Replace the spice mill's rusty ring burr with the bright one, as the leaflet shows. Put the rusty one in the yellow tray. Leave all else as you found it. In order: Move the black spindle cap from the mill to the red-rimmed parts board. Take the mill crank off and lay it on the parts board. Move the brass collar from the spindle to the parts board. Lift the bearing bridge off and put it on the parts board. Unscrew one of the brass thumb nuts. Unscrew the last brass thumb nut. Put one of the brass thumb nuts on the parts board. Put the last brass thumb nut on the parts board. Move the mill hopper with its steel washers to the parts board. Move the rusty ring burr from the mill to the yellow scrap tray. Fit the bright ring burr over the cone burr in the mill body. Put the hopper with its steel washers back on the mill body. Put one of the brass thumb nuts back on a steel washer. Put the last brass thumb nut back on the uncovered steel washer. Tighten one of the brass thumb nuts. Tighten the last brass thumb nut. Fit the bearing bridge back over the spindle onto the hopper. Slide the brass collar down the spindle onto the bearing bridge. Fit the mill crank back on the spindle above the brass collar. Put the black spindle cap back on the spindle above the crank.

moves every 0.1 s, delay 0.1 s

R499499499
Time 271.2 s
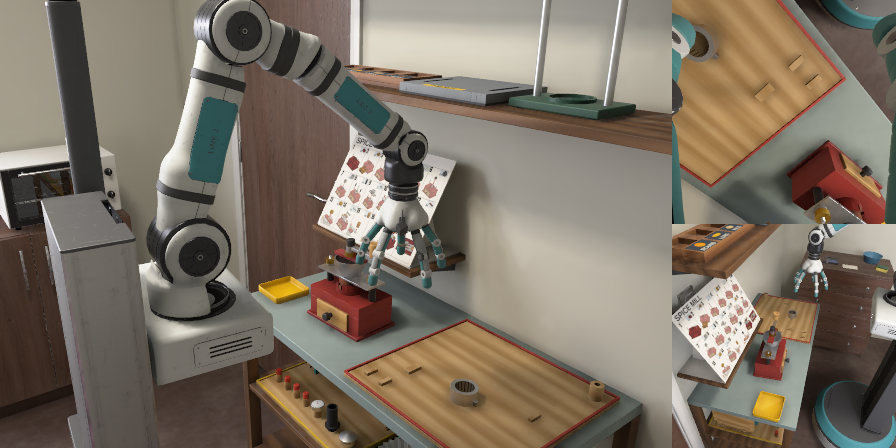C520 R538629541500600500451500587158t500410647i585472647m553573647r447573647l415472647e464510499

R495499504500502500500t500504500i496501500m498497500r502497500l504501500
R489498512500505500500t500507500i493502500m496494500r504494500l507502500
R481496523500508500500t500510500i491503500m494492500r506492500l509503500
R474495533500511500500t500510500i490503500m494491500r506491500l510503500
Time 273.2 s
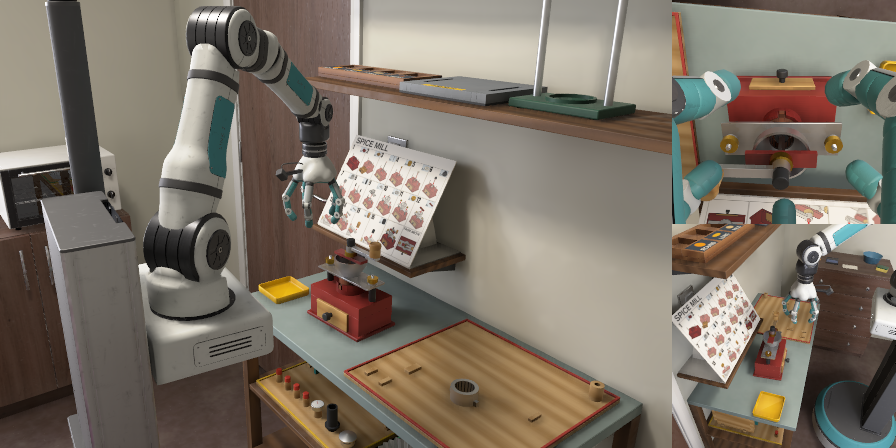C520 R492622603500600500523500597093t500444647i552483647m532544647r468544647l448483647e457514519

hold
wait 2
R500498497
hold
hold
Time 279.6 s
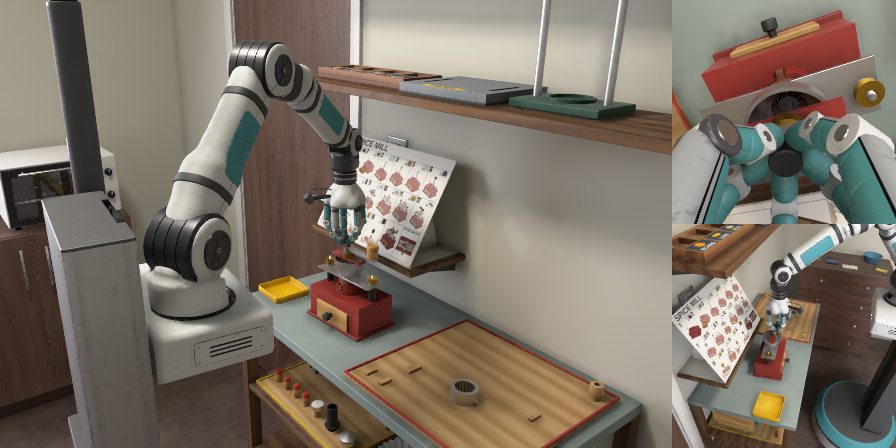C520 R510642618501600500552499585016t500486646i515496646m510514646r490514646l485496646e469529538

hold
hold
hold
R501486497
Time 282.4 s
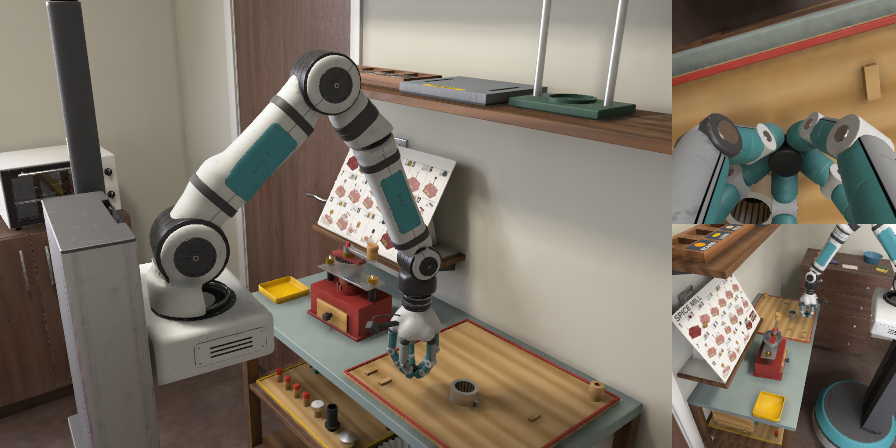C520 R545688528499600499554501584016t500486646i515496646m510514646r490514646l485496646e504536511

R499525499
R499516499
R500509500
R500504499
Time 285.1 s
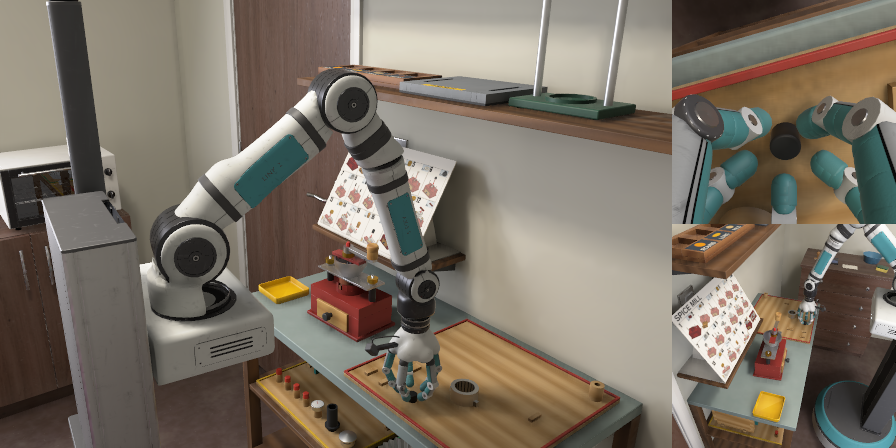C520 R545694528500600500554500584038t500473647i525492646m516522646r484522646l475492646e507539512

R499482499
R500491499
hold
hold
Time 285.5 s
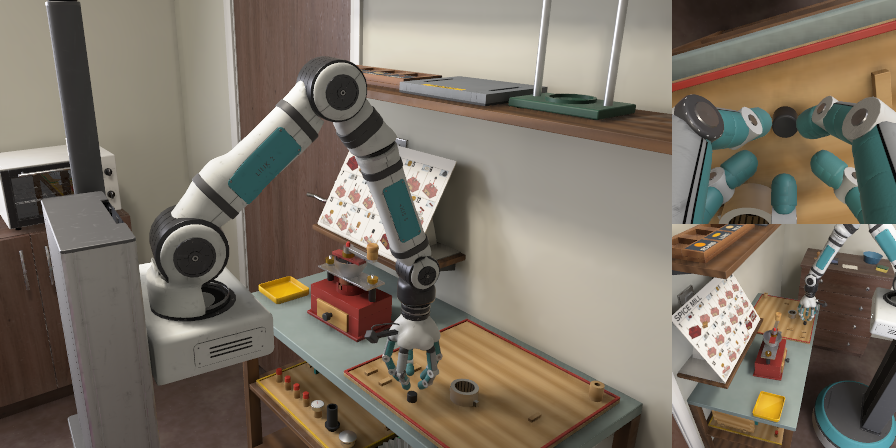C520 R545687528500600500554500584038t500473647i525492646m516522646r484522646l475492646e502534511

hold
Rt500497501i505498502m502503502r498502502l495499502
Rt500482505i519493505m511515505r490514505l480494505
Rt500459505i558481501m524533505r476533505l442481501
Rt500447500i577475486m531543500r468544500l423475486
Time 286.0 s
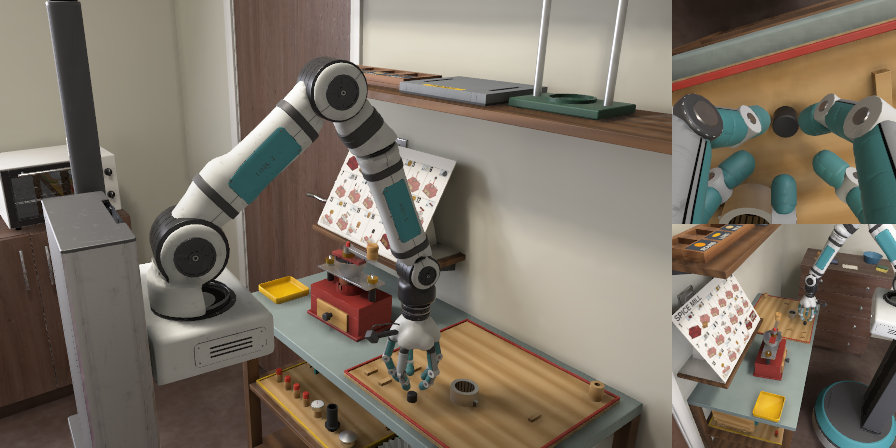C520 R545688528500600500554500584046t500469648i530490648m518525648r482525648l470490648e502534511

Rt500457496i567478479m528539496r472539496l434478479
Rt500473494m517524494
Rm508511496l485495488
Ri507498494l493498494
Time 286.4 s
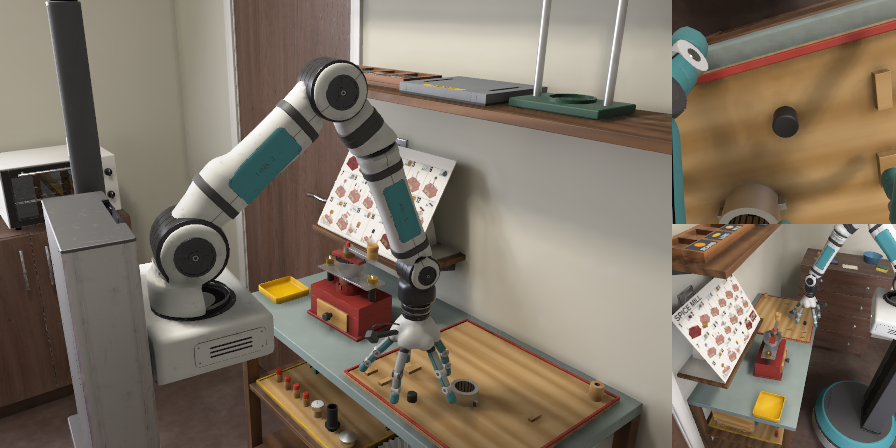C520 R545688528500600499554500584158t500413648i608465633m551571648r449571648l394465635e502534511

Rr499501499l493498494
Rl496499496
R499493499t500508500m498498500r502498500
R499482500501501500500t500512500m496495500r504495500
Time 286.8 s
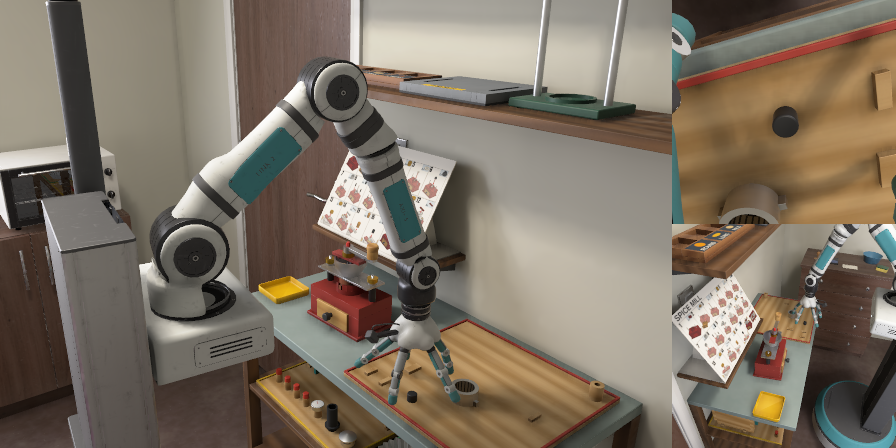C520 R545688528500600500554500584158t500410647i613463629m553572647r447572647l389464631e502534511

R499469501501502500500t500512500m494492500r506492500
R498458502500503500500t500509499m494492499r506491499
R498451506500503500500t500506500m494492499r506492499
R497449510500503500500t500505500m494492499r506492499
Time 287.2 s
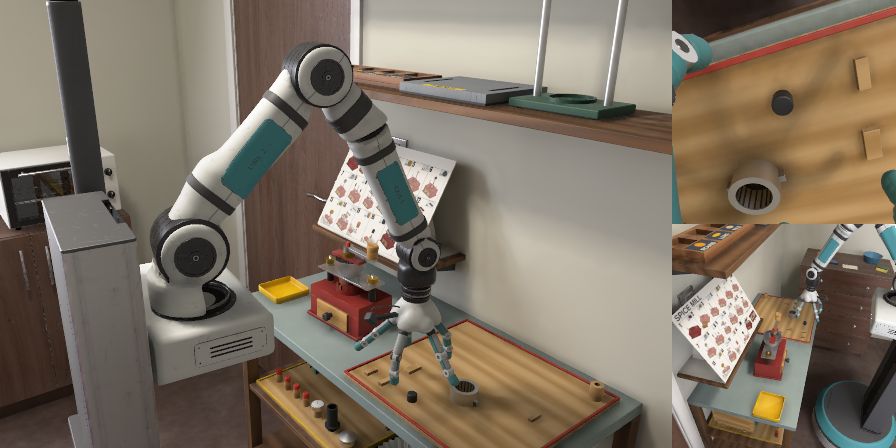C520 R545675529500600500557500582141t500423647i613463629m547564647r453564647l391465633e494526508

R495451515500503500500t500504500m494492500r506492500
R493453520500503501500t500505500m494491500r506491500
R492457525500504501500t500506500m493491500r507491500
R490461531500504500500t500507500m493490500r507490500
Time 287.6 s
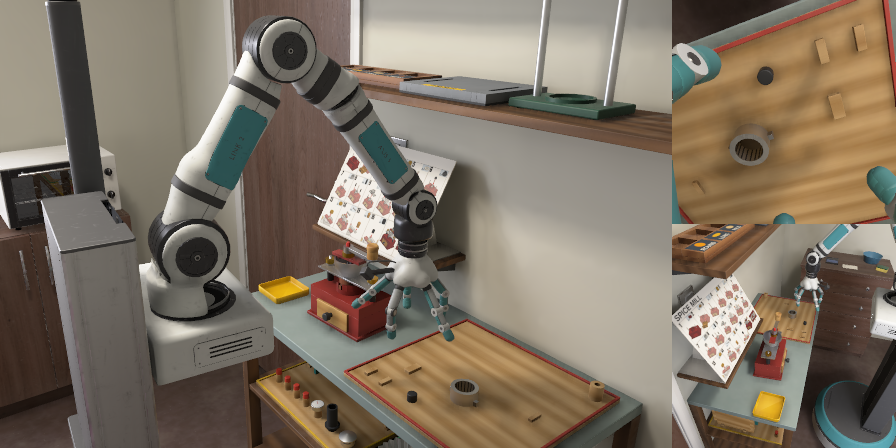C520 R543653536501600500560500580121t500430647i613463629m540555647r460555646l391465633e480517505

R489466536500504500500t500508500m493490500r507490500
R487471540500504501500t500508500m493490500r507490500
R486477543500504501500t500508500m493490500r507490500
R486482545501504500500t500508500m493490500r507490500
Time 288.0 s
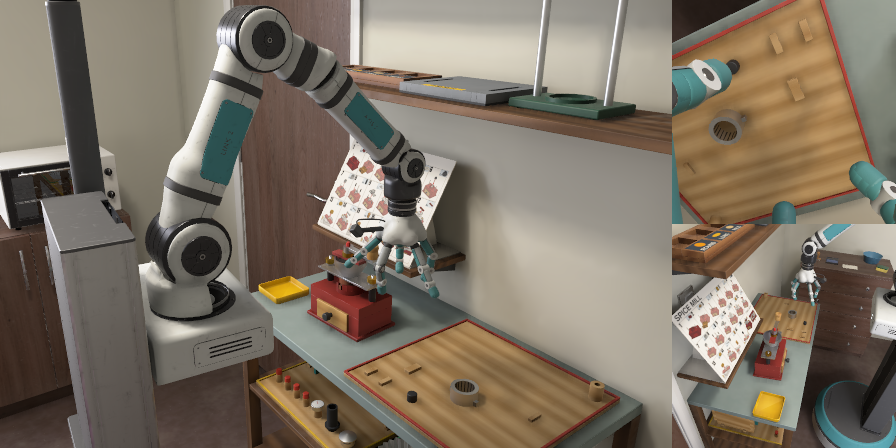C520 R538638552500600499566500575097t500439647i613463629m532544647r468543646l391465633e471514506

R486487546501504500500t500508500m493490500r507490500
R485491546501503501500t500509500m493490500r507490500
R485495547501503501500t500510500m493490500r507490500
R485497548500503500500t500511500m494492500r506492500
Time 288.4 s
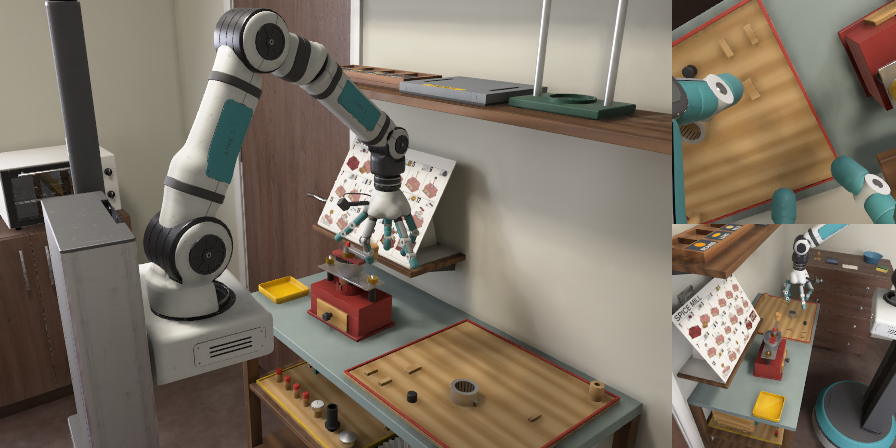C520 R531632575500600500570500571068t500450647i613463629m522531647r478531647l391465633e470516515

R484498548501503500500t500512500m497496500r503496500
R484499547501503500500t500512500m498497500r502497500
R485500547501503500500t500512500
R486503546501503500500t500502499i499500500m498497499r502497499
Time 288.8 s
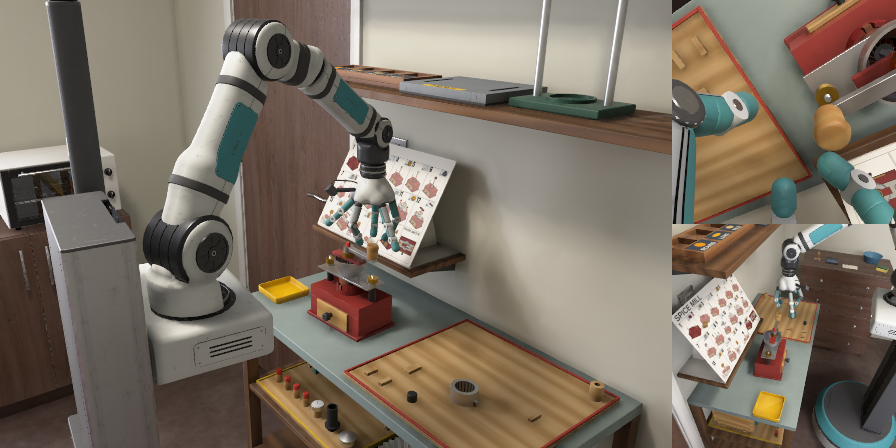C520 R524632597500600499574500568049t500464647i613463629m518525647r482525647l391465633e471522527

R488508536501503500500t500505497i498501502m495494497r505494497l498499498
R493515520t500502500i500500499m500499500r501500500l496498496
R497514507501501500500t500506499i500500501m498498499r502498499l497499497
R499506500t500509497i495502504m497495498r503495498l499500499
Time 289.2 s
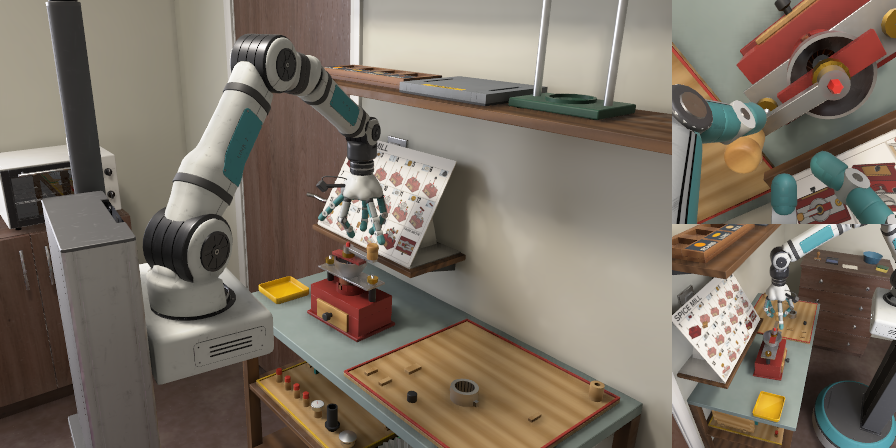C520 R520636611500600499576500565039t500469645i612464630m515521645r485521645l391465633e472526534

Rt500499501i501500499m501502501r498502501l496499497
Rt500497502
Rm503505502l496499496
Rt500499501l498499498
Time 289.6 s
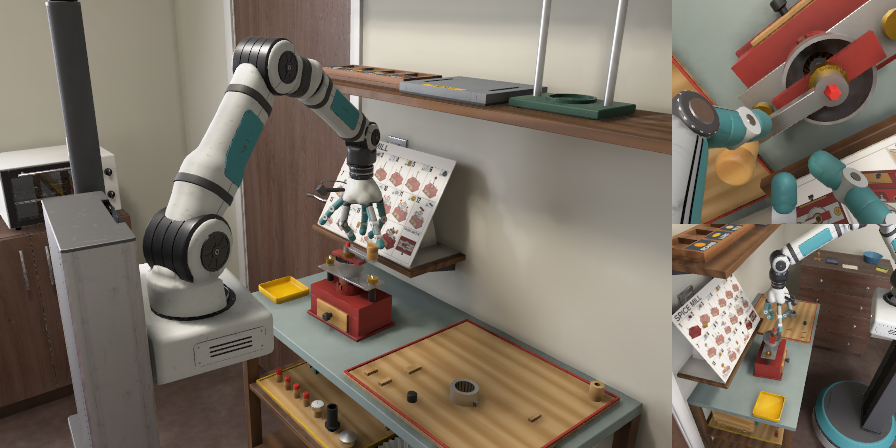C520 R520638611500600500576500565038t500472646i611464631m515521646r484522646l390464631e473527535

hold
hold
hold
R499511500
R499521500
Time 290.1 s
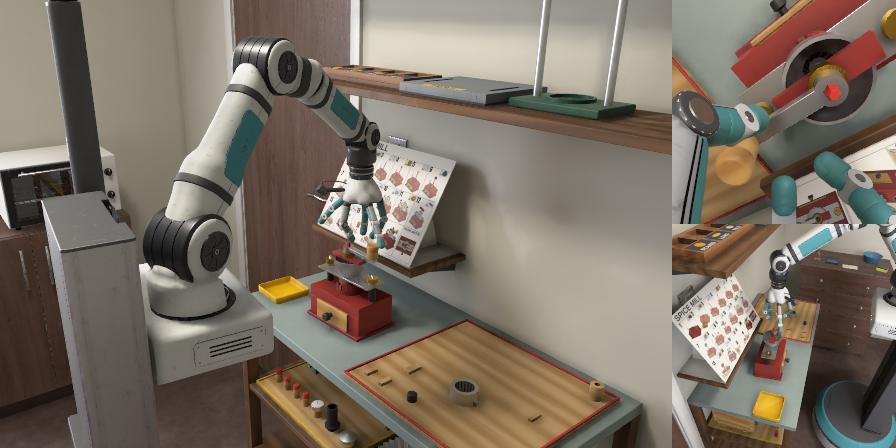C520 R520640612500600500576500565043t500471647i612464629m517524646r483524646l387463629e473528535

R500522500
R500517499
R499513498
R499509498
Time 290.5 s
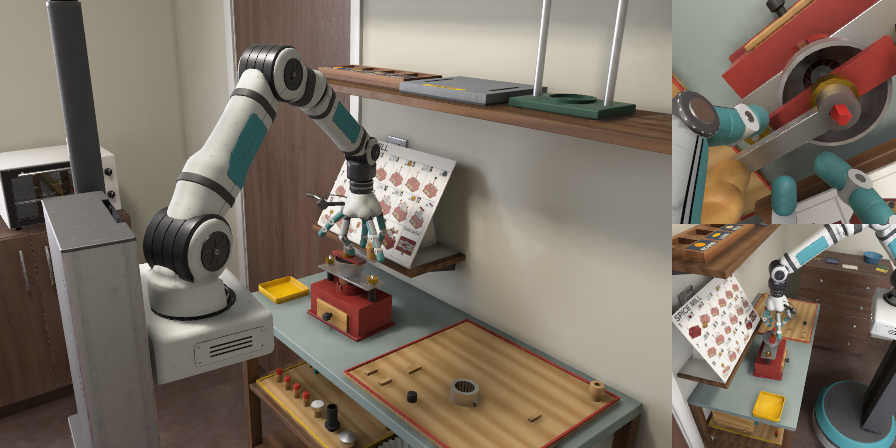C520 R520648612500600500576500565043t500471647i612464629m517524646r483524646l387463629e475530538

R500504498
hold
hold
R499499499
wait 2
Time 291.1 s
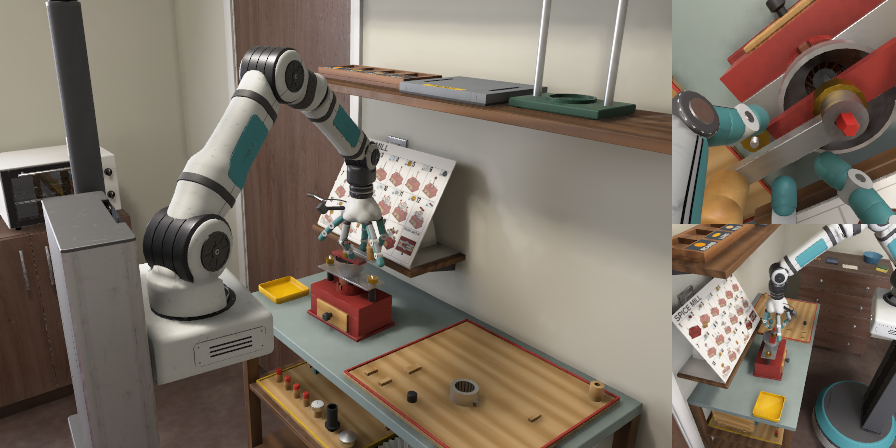C520 R520650612500600500576500565043t500471647i612464629m517524646r483524646l387463629e475531539

Rt500504500m498497500r502498500
Rt500507500m496494500r504495500
Rt500510500m494492500r506492500
Rt500511500m494491500r507490500
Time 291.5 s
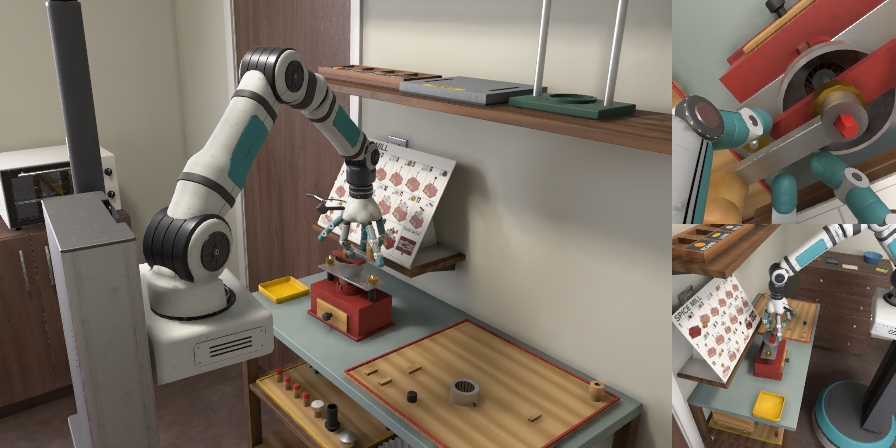C520 R520650612500600500576500565035t500475647i612464629m515521647r485521647l387463629e475531539

Rt500506500m497495500r504494500
Rt500505498i499500501m497496498r502496498l501501501
Rt500501500i501499500m499499500r501499500l500500499
Rt500503500m497496500r502497500
Rt500504499i499500501m498497499r502497499l500499500
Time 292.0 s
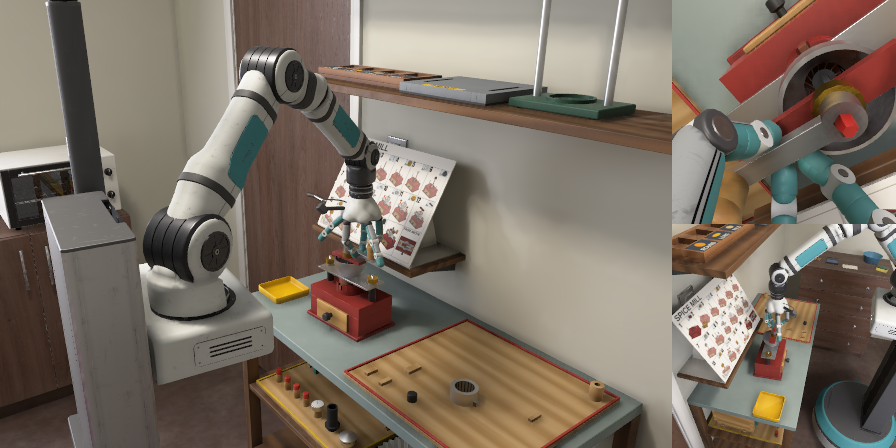C520 R520650612500600500576500565018t500484646i612464629m510514646r490514646l388464630e475531539

Rt500509495i494502505m496494496r505493496l502501502
Rt500512492m494492493r506491493l505502504
Ri494502505m495492494l506502505
R500496498t500512493i494502505m496491495r505490494l506502505
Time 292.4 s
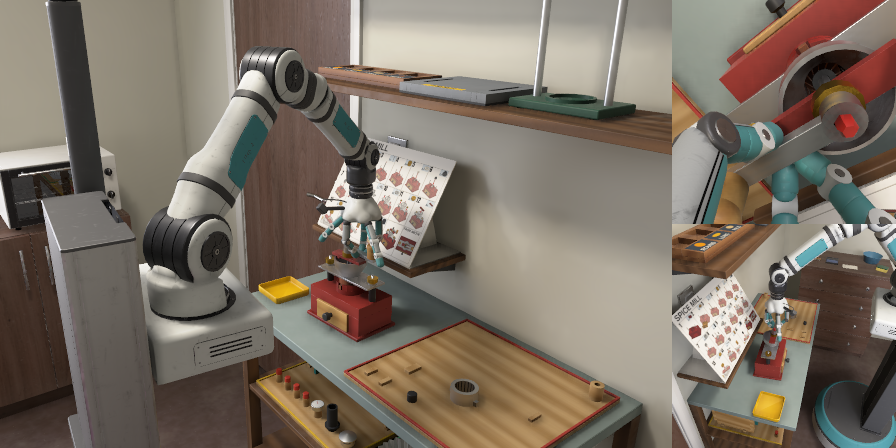C520 R520650612500600500576500565014t500485646i609464632m508513645r492513646l390464631e475531539

R500492498i494502505m497492496r504491495l506502505
R500487498i494502504r504491496l506502505
R499483499i494502504l506502504
R499481499i494502504l506502504
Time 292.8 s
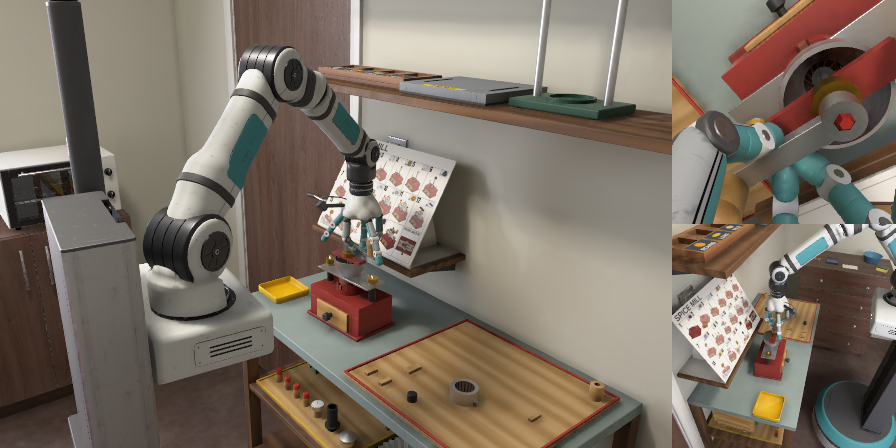C520 R520647612500600500576500565013t500485646i602467638m508512645r492512645l397466637e474530538

R500482499i493502504r503490495l506502504
R500487498i493502504l507502504
Ri494502504m497491496l507502504
Rt500513493i494502503m498491496
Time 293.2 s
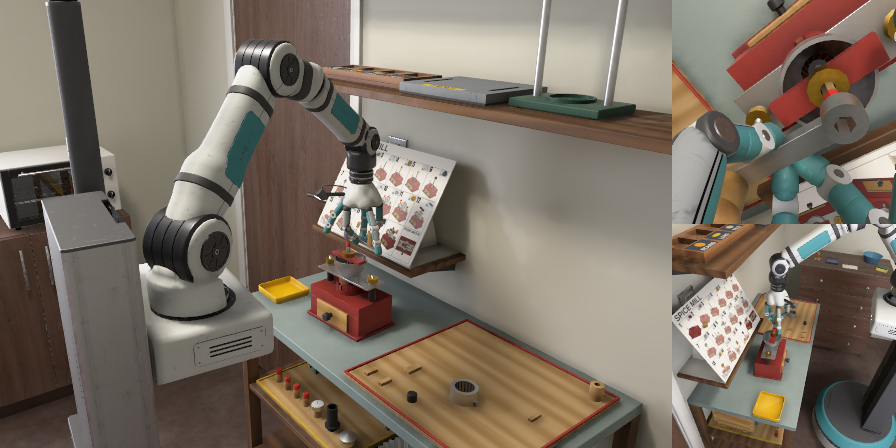C520 R520640612500600500576500565013t500485646i595469642m508512645r492512646l404469642e473528536

R499498499l505502502
Ri499501500
R504498494i499500500
R512499486
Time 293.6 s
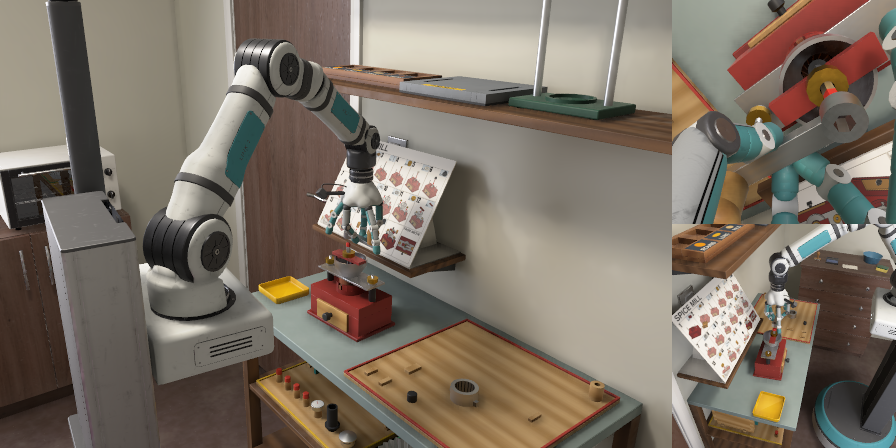C520 R520640612500600500576500565013t500485646i589471645m508512645r492512646l410471645e473528536

R522499477
R531499469500499500500
R535498464500498500500
R536499463500498500500m499491496r502489494
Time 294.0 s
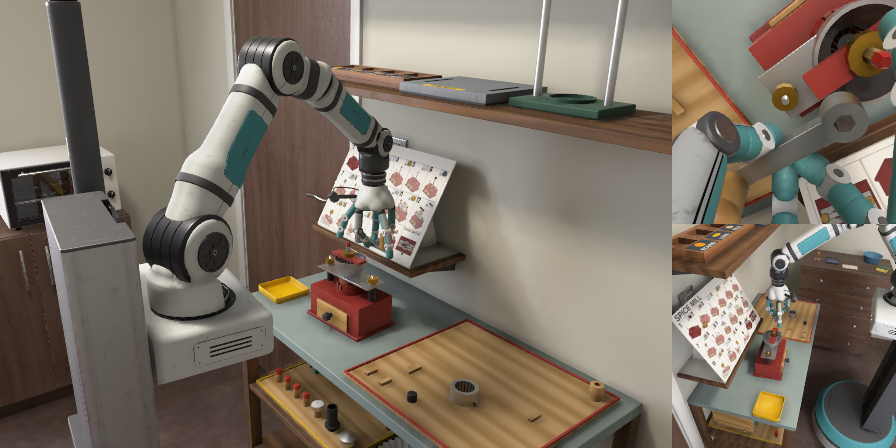C520 R529640603500600500576500565013t500485646i589471645m508512645r492512646l411471645e476527532

R537499463
R537499463500498499500
R537501463
R536504463500498500500
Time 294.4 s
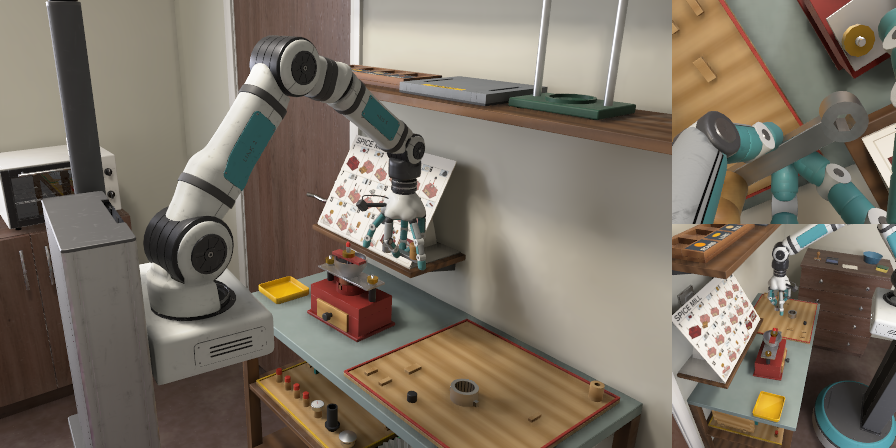C520 R546640587500600500574500567013t500485646i589471645m508512645r492512645l411471645e483526525

R536508464500498500500
R535513465499498499500
R533518466499498499500
R531524468500498500500
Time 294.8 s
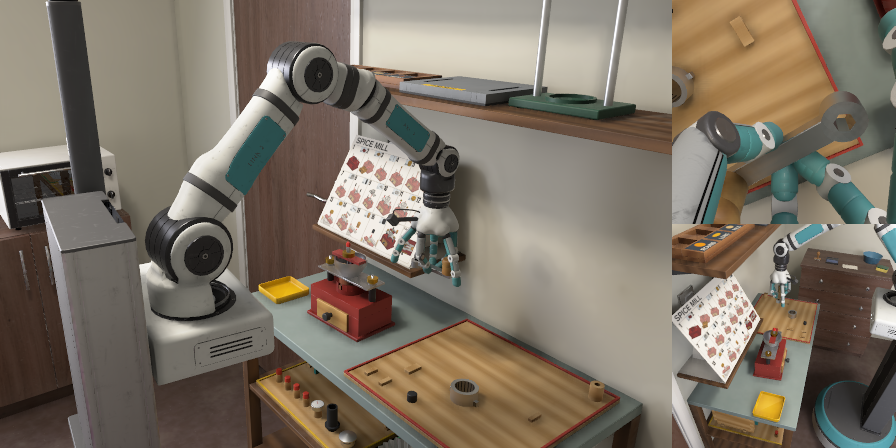C520 R562644572500600500572500570013t500485646i589471645m508512645r492512645l411471645e491529521

R528530471500498500500
R525536474500498499500m500492497r501489495
R520541479500498499500
R515544484
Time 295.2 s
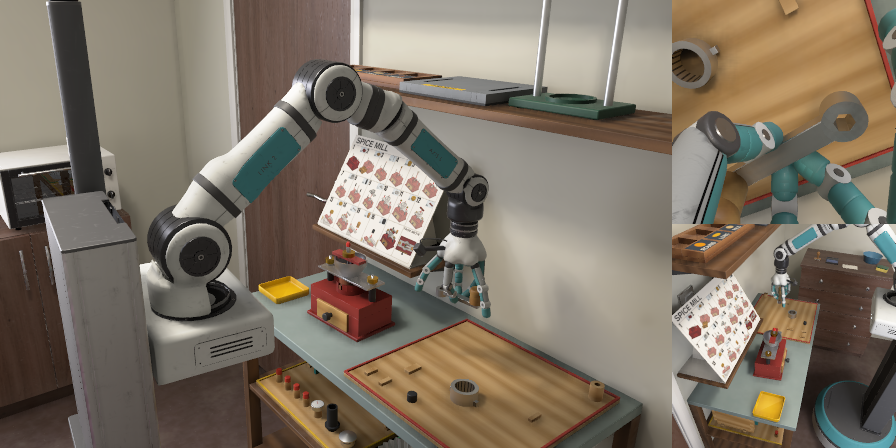C520 R575658559500600500569500572013t500485646i589471645m508512645r492512645l411471645e502537519

R510547488500498499500
R507549491
R504547494500499500500
R502541497500499500500
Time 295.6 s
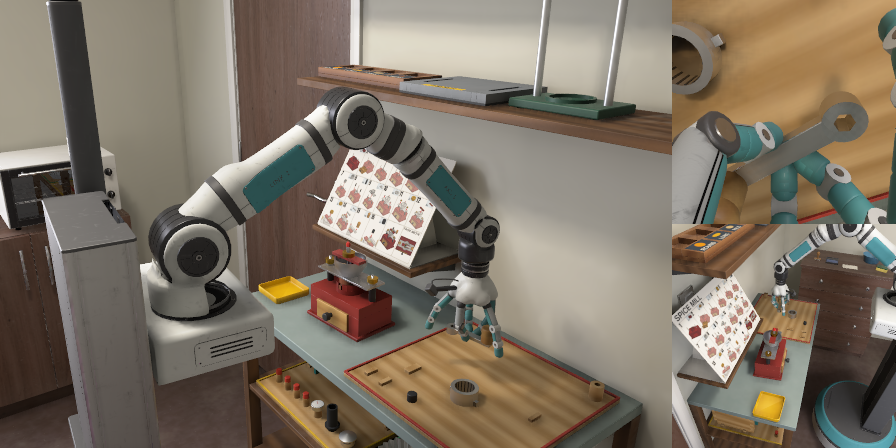C520 R581682554500600500567501574013t500485646i589471645m508512646r492512646l411471645e513553521

R500534499500499499500
R499526499
R499518499
R499512499t500514492m501491497
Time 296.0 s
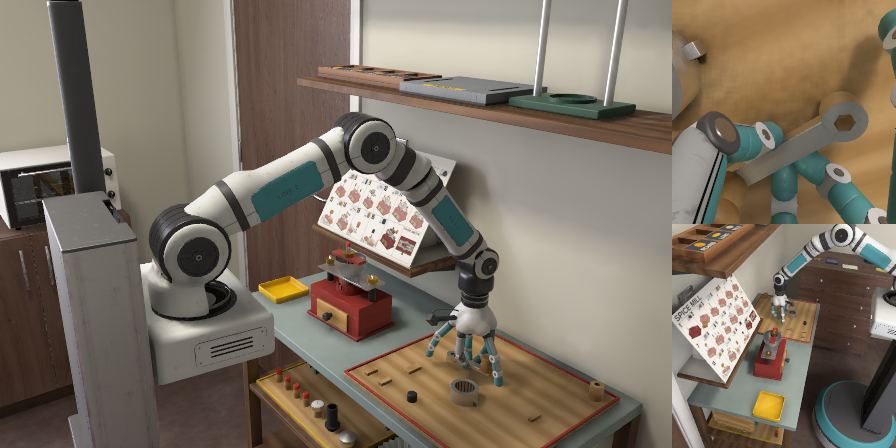C520 R581696554500600499567500575013t500485646i589471645m508512646r492512646l411471645e517562522

R499506499
hold
hold
R499499499
